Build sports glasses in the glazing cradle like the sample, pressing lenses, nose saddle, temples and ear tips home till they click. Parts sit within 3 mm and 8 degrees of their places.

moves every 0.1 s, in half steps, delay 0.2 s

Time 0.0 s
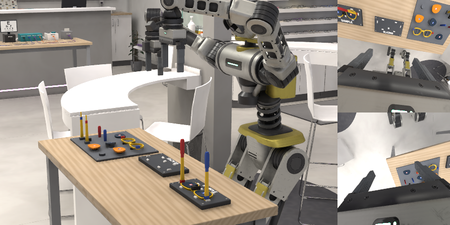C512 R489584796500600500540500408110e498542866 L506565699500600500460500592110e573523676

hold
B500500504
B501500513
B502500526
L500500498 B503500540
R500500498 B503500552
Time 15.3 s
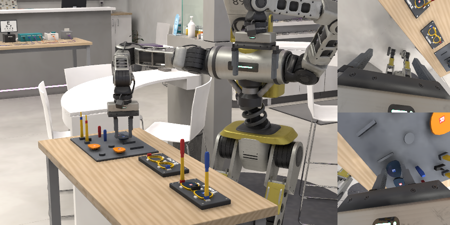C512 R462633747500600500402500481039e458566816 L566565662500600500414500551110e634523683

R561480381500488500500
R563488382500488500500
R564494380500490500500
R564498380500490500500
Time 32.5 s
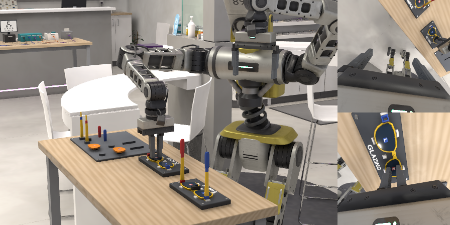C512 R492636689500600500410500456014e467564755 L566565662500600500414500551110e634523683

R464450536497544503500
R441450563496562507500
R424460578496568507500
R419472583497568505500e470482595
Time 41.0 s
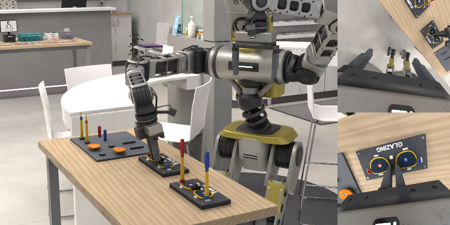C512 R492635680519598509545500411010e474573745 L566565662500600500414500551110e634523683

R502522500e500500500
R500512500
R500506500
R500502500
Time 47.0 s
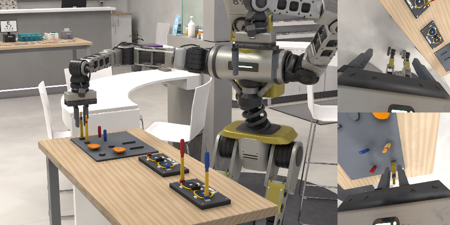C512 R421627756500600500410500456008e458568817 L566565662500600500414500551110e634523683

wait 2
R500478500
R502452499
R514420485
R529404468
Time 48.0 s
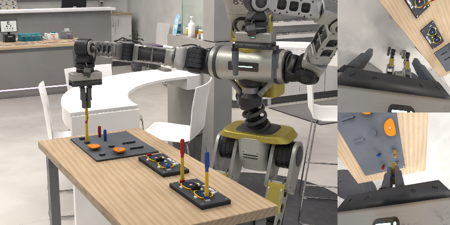C512 R432605744499600501410500456008e457563810 L566565662500600500414500551110e634523683

R584480404
R584484404
R584490404
R587494402
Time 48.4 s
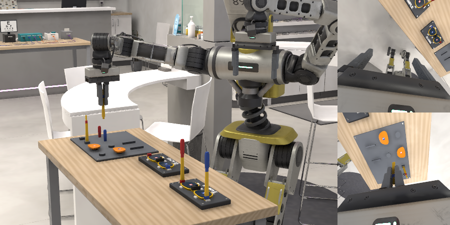C512 R450600723499600501410500456008e457556794 L566565662500600500414500551110e634523683

R587498402
R587502402e529482402
R584504404e537484402
R584508404e546490402
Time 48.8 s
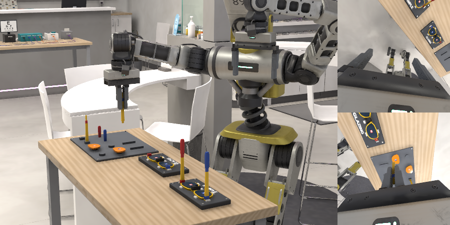C512 R468599702500600501410500456008e461553773 L566565662500600500414500551110e634523683

R584516404e554496402
R584520404e562504404
R582528405
R578536411
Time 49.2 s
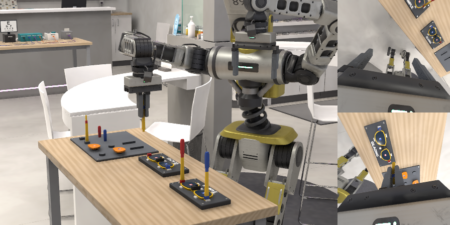C512 R487602682500600501410500456008e473552752 L566565662500600500414500551110e634523683

R564546427
R544550449
R521550474
R506544491
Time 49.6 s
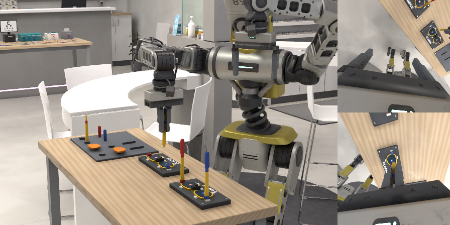C512 R501613665500600501410500456008e487557736 L566565662500600500414500551110e634523683

R499532498
R498520500
R500510500
R500506500
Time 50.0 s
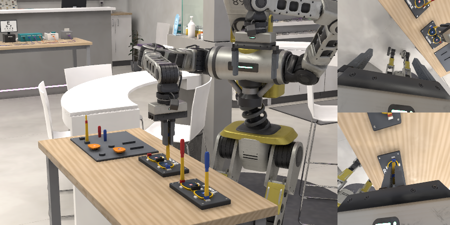C512 R502619665500600500410500456008e487561735 L566565662500600500414500551110e634523683

hold
hold
hold
R500508502
R500516502
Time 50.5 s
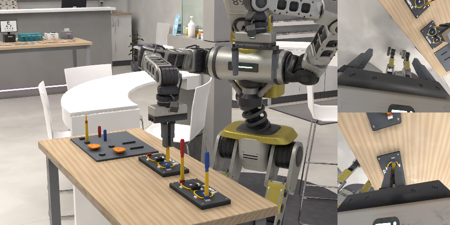C512 R502620665500600500410500456008e487561735 L566565662500600500414500551110e634523683

R498520501
R500518500
R500520500
R500524500
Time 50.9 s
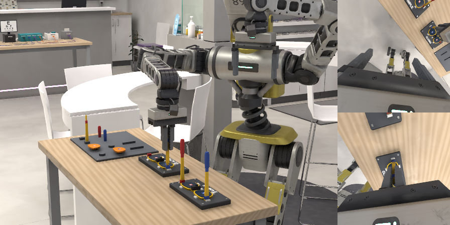C512 R501623665500600500410500456008e487563735 L566565662500600500414500551110e634523683

R500524500
R500530500
R500532500
R500530500
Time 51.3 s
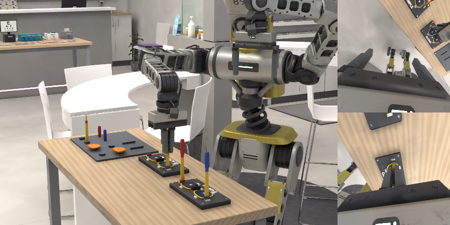C512 R501624665500600500410500456008e487564735 L566565662500600500414500551110e634523683

R500522500
R500512500
R500506500
R500500500
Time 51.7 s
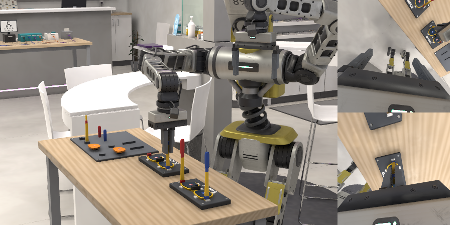C512 R501624665500600500410500456008e487564735 L566565662500600500414500551110e634523683

hold
hold
R500500500500500500519
hold
hold
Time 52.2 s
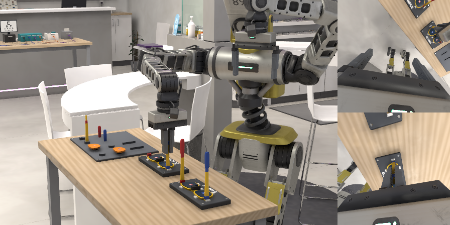C512 R501624665500600500410500456010e487564735 L566565662500600500414500551110e634523683

hold
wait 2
R500478500
R498452501
R492422508
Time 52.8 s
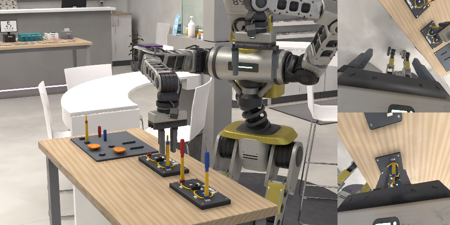C512 R501623665500600501410500456027e487563735 L566565662500600500414500551110e634523683

R481408520
R455424546
R430454573
R416478588
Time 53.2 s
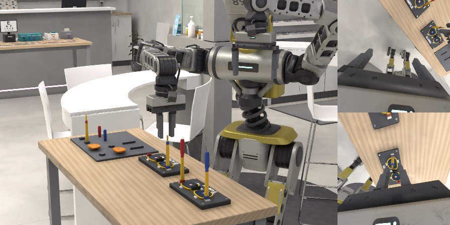C512 R497606670500600500410500455027e482555740 L566565662500600500414500551110e634523683

R416486588e432488590
R418490588
R417494590
R413496589
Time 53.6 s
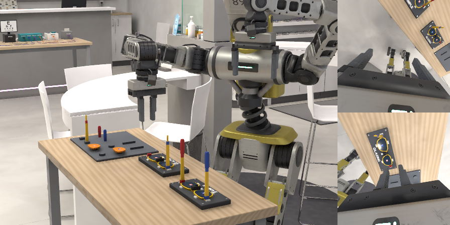C512 R479602689500600500410500456027e467552760 L566565662500600500414500551110e634523683

R413498589
R416500588
R416502588
R416504588
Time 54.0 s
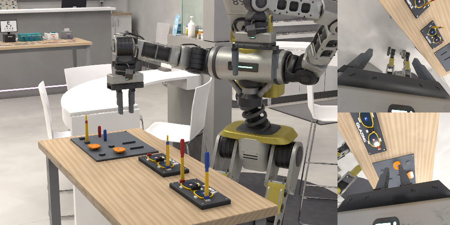C512 R460602708500600500410500456027e459555780 L566565662500600500414500551110e634523683

R415506590e490514580
R415510590e495514575
R418514586500500500500e499520570
R430518573e501518554
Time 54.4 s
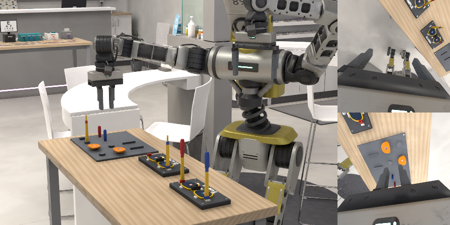C512 R444603725500600500410500456027e456558797 L566565662500600500414500551110e634523683

R444518558
R461520542
R474520529
R486520515
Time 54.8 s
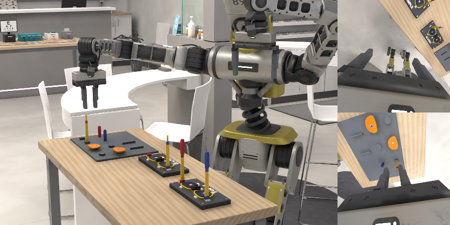C512 R430607740500600500410500456027e457562807 L566565662500600500414500551110e634523683

R495516505
R498510500500498500500
R500504498
hold
